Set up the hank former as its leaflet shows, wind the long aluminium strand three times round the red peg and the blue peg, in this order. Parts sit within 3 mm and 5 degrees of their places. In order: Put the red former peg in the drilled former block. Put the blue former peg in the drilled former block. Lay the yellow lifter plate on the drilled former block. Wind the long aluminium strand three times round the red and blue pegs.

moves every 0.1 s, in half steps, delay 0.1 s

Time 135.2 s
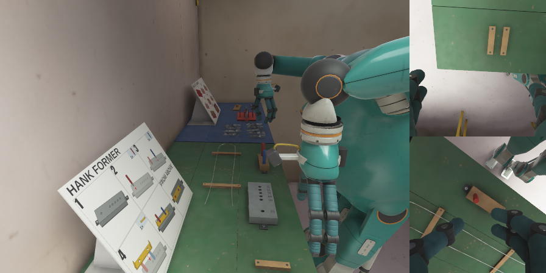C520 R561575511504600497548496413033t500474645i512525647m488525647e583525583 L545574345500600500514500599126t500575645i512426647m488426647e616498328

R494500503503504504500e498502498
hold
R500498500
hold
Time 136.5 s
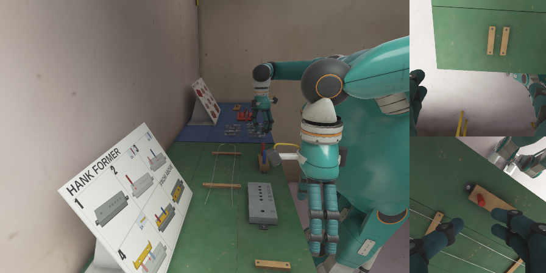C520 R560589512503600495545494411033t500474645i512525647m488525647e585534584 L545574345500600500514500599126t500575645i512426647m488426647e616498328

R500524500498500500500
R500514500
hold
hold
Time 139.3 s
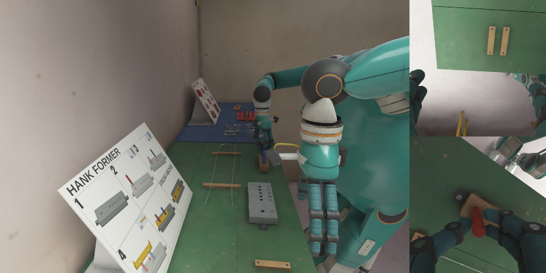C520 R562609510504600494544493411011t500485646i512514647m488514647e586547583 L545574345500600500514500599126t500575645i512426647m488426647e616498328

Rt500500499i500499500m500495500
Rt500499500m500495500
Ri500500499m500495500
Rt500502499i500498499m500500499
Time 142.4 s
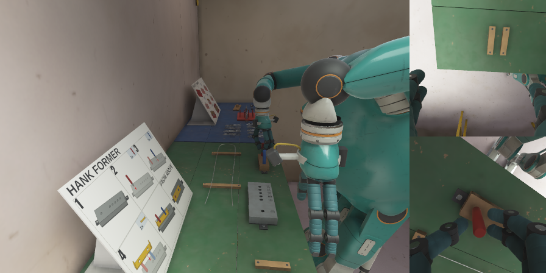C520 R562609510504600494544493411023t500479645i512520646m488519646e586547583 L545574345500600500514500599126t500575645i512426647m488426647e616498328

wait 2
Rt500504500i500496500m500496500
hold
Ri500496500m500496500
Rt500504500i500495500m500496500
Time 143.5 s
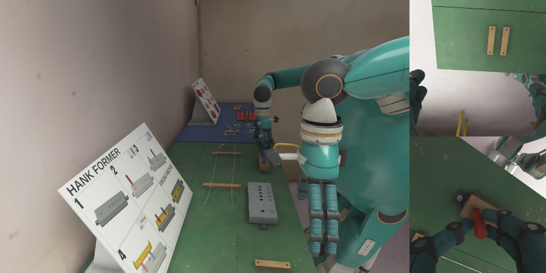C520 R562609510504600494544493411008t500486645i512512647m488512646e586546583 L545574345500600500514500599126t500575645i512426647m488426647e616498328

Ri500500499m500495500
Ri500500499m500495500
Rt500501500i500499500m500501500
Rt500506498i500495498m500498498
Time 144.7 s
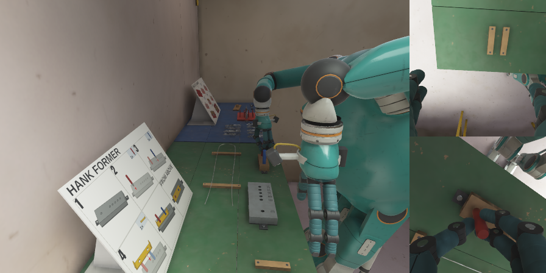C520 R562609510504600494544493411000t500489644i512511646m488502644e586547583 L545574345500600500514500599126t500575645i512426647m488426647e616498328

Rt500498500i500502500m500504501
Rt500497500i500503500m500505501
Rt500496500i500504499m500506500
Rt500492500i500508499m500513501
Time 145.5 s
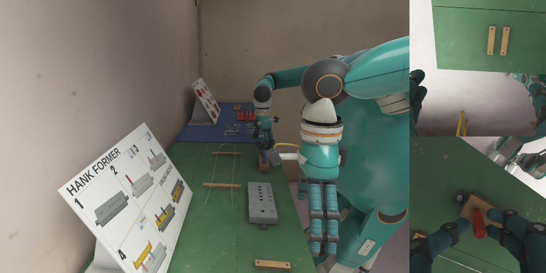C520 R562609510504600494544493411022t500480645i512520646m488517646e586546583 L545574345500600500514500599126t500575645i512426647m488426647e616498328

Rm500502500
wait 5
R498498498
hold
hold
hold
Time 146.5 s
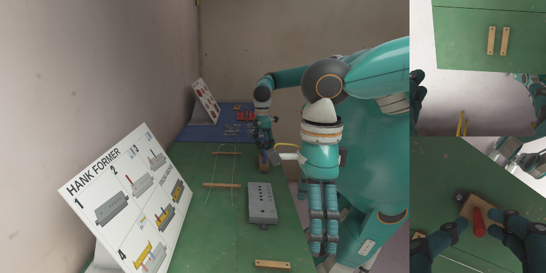C520 R562609510504600494544493411024t500479645i512520646m488520646e586546583 L545574345500600500514500599126t500575645i512426647m488426647e616498328

Rt500505500i500496500m500496500
hold
Rt500505500i500496500m500496500
Rt500505500i500495500m500495500
Rt500505500
Rt500505500i500496500m500495500
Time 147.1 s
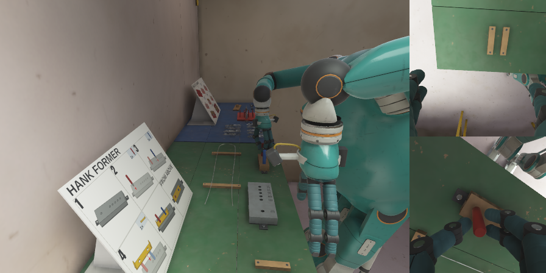C520 R562609510504600494544493411014t500485645i512516646m488516646e586546583 L545574345500600500514500599126t500575645i512426647m488426647e616498328

Rt500505500i500495500m500495500
Rt500500499i500498500m500495500
Rt500499500i500500499m500495500
Ri500501499m500495500
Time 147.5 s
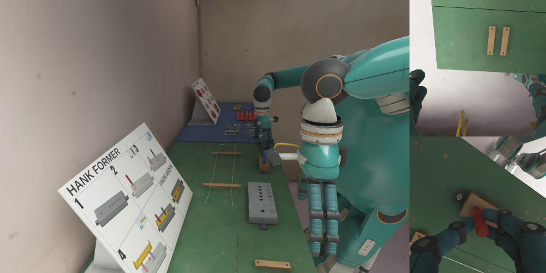C520 R562609510504600494544493411006t500488646i512513647m488510647e586546583 L545574345500600500514500599126t500575645i512426647m488426647e616498328

Rm500495500
R500500498t500505498i500496499m500498499
Rt500509496i500493498m500497497
Rt500510496i500491498m500496497
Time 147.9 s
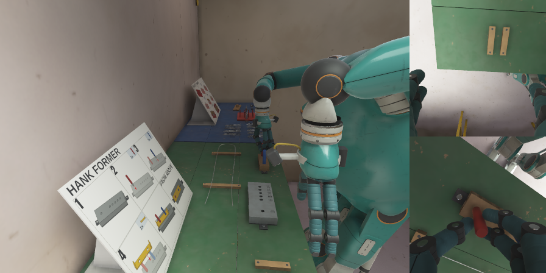C520 R562609510504600494544493411005t500487646i512514646m488505646e586546583 L545574345500600500514500599126t500575645i512426647m488426647e616498328

Rt500507498i500493498m500498499
Ri500492498
Rt500506498i500491497m500499500
Ri500490496m500498499
Rt500507497i500489496
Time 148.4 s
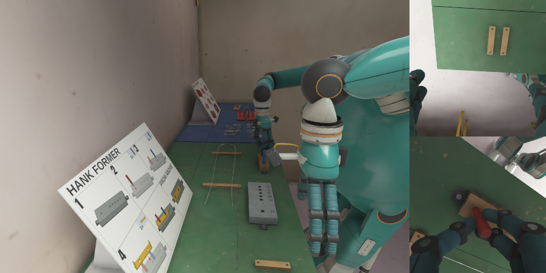C520 R562609510504600494544493411000t500490645i512513647m488503644e586546583 L545574345500600500514500599126t500575645i512426647m488426647e616498328

Rt500504498i500495498
Rt500501500i500500501m500501500
Rt500498500i500502500m500502500
Rt500497500i500503500m500504501
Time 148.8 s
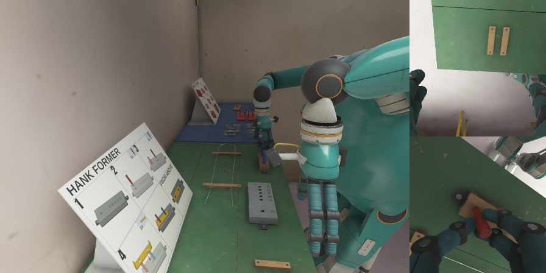C520 R562609510504600494544493411001t500490645i512514647m488502644e586546583 L545574345500600500514500599126t500575645i512426647m488426647e616498328

Rt500496500i500504500m500505501
Rt500492500i500508499m500513501
Rt500492500m500514501
Ri500502499m500512501
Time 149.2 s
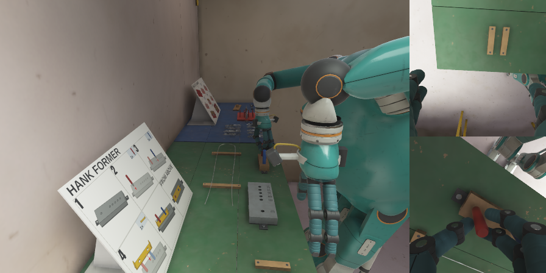C520 R562609510504600494544493411014t500484645i512519647m488510645e586546583 L545574345500600500514500599126t500575645i512426647m488426647e616498328

Rm500507501
Rt500498500i500498500m500503501
hold
hold
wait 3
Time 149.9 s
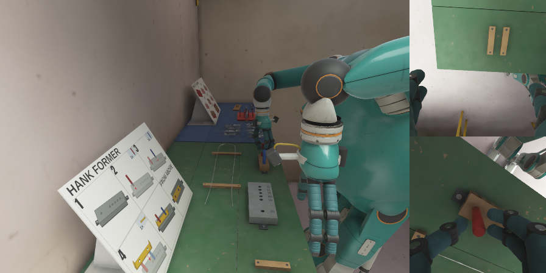C520 R562609510504600494544493411024t500479645i512520646m488520646e586547583 L545574345500600500514500599126t500575645i512426647m488426647e616498328

hold
R498500500
hold
R498500498
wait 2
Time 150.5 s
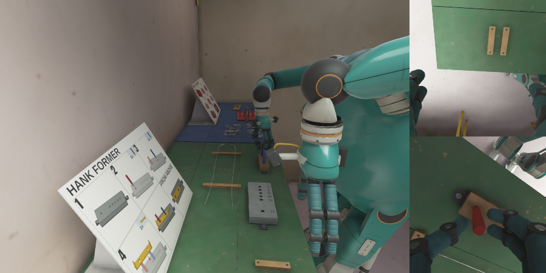C520 R561609510504600494544493411024t500479645i512520646m488520646e586547583 L545574345500600500514500599126t500575645i512426647m488426647e616498328

hold
Rt500504500i500496500m500496500
hold
Rt500504500m500496500
Rt500504500i500496500m500496500
Rt500504500i500496500m500496500
Rt500504500i500496500m500496500
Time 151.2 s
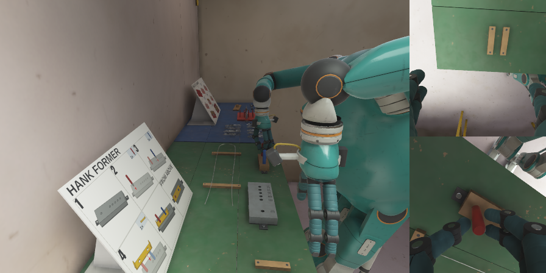C520 R561609510504600494544493411015t500483645i512516646m488515646e586547583 L545574345500600500514500599126t500575645i512426647m488426647e616498328

Rt500504500i500496500m500496500
Rt500504500i500496500m500496500
Rt500499500i500501500m500496500
Rm500495500
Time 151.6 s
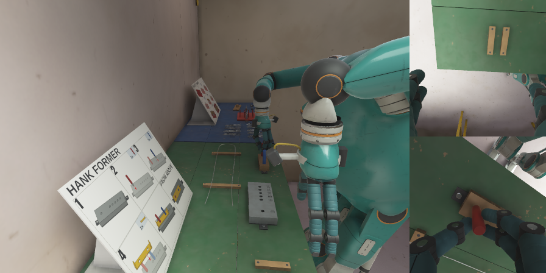C520 R561609510504600494544493411007t500487646i512513647m488510646e586547583 L545574345500600500514500599126t500575645i512426647m488426647e616498328

Rm500495500
Rm500495500
Rt500507497i500495498m500497498
Rt500513495i500490497m500494496
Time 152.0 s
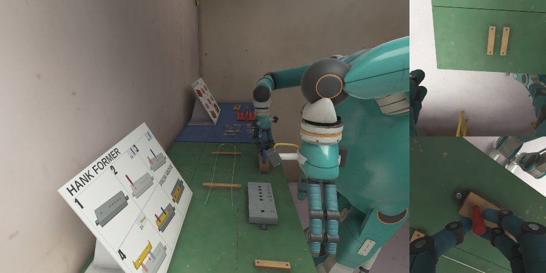C520 R561609510504600494544493411007t500485645i512514646m488505647e586547583 L545574345500600500514500599126t500575645i512426647m488426647e616498328

Rt500502500i500499500m500499500
Rt500502499i500496499m500497500
Rt500507497i500490496m500494499
Rt500514493i500486494m500490495
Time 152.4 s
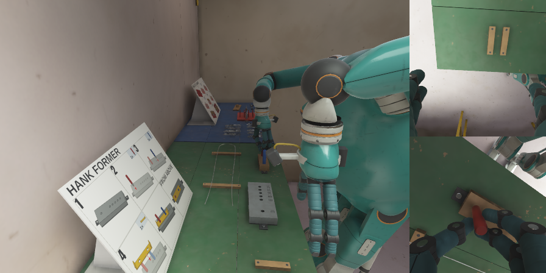C520 R561609510504600494544493411002t500488645i512513647m488502645e586547583 L545574345500600500514500599126t500575645i512426647m488426647e616498328

Rt500513494
Rt500513494i500486494m500493496
hold
hold
R500478500
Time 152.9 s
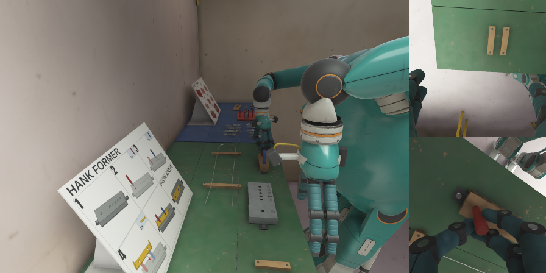C520 R561609510504600494544493411000t500490644i512513646m488498643e586547583 L545574345500600500514500599126t500575645i512426647m488426647e616498328

R500452500
R500426500e493452505
R499414496e488444502
R495414477
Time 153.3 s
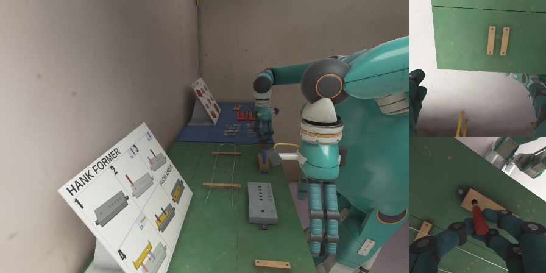C520 R561597510503600494544493411000t500490644i512513646m488498643e585541583 L545574345500600500514500599126t500575645i512426647m488426647e616498328

R489426451500500500500
R483456426
R478482406
R475496399
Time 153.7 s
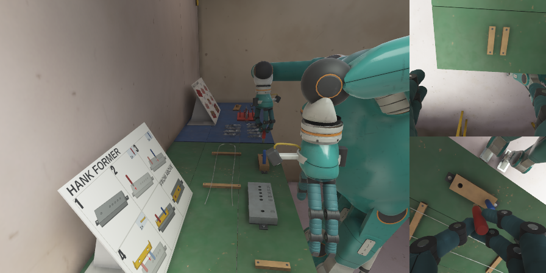C520 R558584497503600494544493411000t500490644i512513646m488498643e575534575 L545574345500600500514500599126t500575645i512426647m488426647e616498328

R475498399
R477500398
R477502396
R477504398
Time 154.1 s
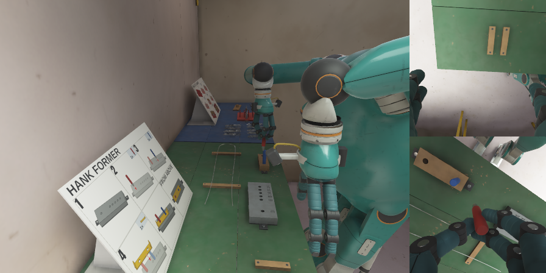C520 R553584475504600494544493411000t500490644i512513646m488498643e561535554 L545574345500600500514500599126t500575645i512426647m488426647e616498328

R477504398
R477506400498498502500
R477508400t500511495i500485493
R477508398
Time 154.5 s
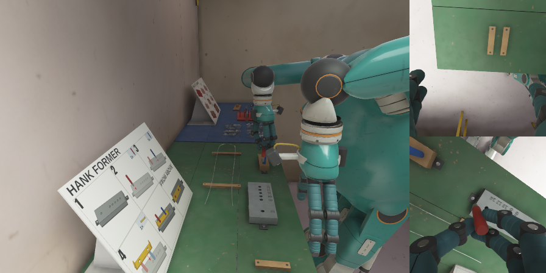C520 R548585452503600494545493411000t500490644i512513646m488498643e554535532 L545574345500600500514500599126t500575645i512426647m488426647e616498328

R475510397
R475512399
R477512400
R478512406
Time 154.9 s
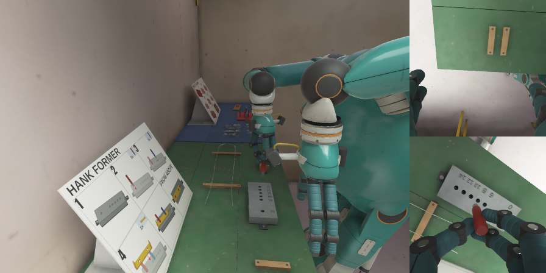C520 R542588430503600494545493411000t500490644i512513646m488497643e554534509 L545574345500600500514500599126t500575645i512426647m488426647e616498328

R480514416
R484522436
R490532457
R493534479
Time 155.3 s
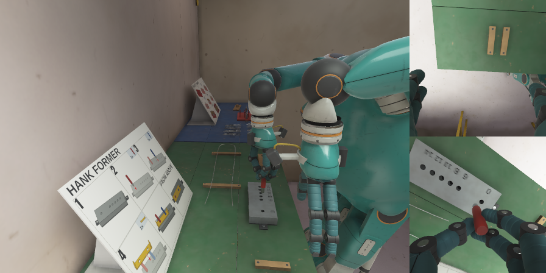C520 R539592413503600494545493411000t500490644i512513646m488497643e559534489 L545574345500600500514500599126t500575645i512426647m488426647e616498328

R497528492
R498514498
hold
hold
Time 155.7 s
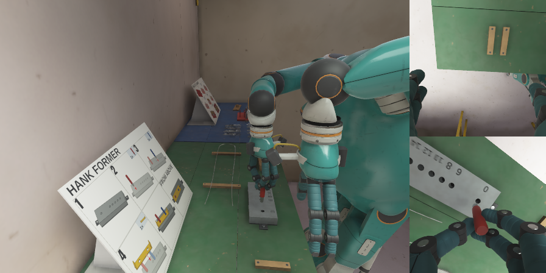C520 R538597411503600494545493411000t500490644i512513646m488497643e561536485 L545574345500600500514500599126t500575645i512426647m488426647e616498328

R500500500
R502504498
R501508496
R501510496
R501510496
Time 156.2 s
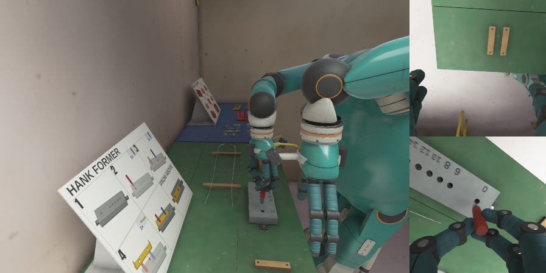C520 R538598410503600494545493411000t500490644i512513646m488497643e562537485 L545574345500600500514500599126t500575645i512426647m488426647e616498328

R501510496
R501510496
R502510498
R502510498
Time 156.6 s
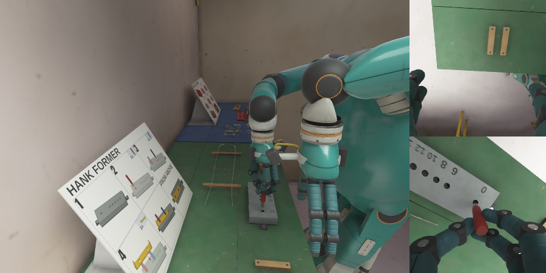C520 R539600410503600494545493411000t500490644i512513646m488497643e562538483 L545574345500600500514500599126t500575645i512426647m488426647e616498328

R500510500
R500512500
R500512500
R500510500
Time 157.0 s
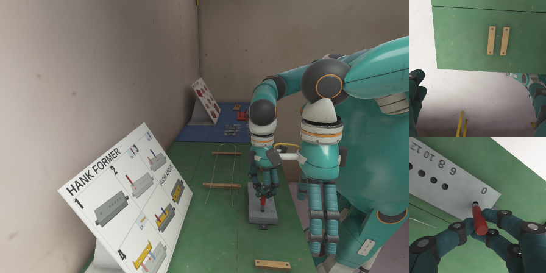C520 R539603409503600493545493411000t500490644i512513646m488497643e563540483 L545574345500600500514500599126t500575645i512426647m488426647e616498328

R500510500
R500510500i500484493
R500510500
R500512500
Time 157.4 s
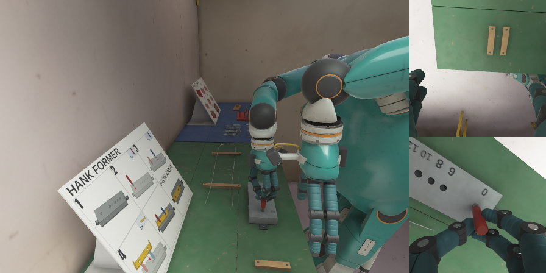C520 R539605410503600494545493411000t500490644i512513646m488497643e563541483 L545574345500600500514500599126t500575645i512426647m488426647e616498328

R500512500
R500510500
R500510500
R500510500
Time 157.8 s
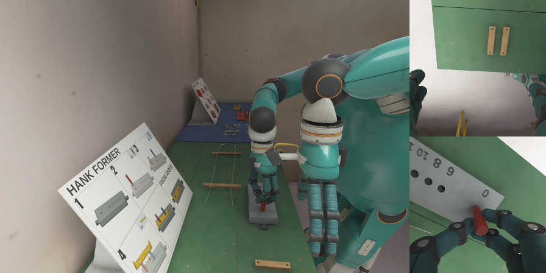C520 R539608410503600494545493411000t500490644i512513646m488497643e563542483 L545574345500600500514500599126t500575645i512426647m488426647e616498328

R500508500
R500504500
hold
hold
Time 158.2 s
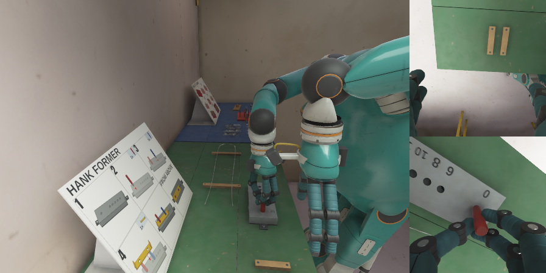C520 R539609410503600493545493411000t500490644i512512646m488497643e564543483 L545574345500600500514500599126t500575645i512426647m488426647e616498328

R500500500
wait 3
R500500500
hold
Rt500510496
hold
Rt500507497i500488495m500496498
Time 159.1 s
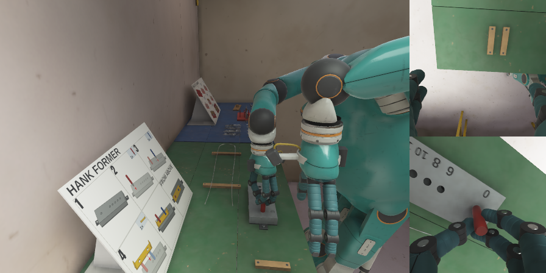C520 R539609410503600494545493411000t500490644i512512646m488497643e564543483 L545574345500600500514500599126t500575645i512426647m488426647e616498328

Rt500502499i500497499m500499500
Rt500499500i500501500m500501500
Rt500498500i500503500m500503500
Rt500497500i500504500m500504500
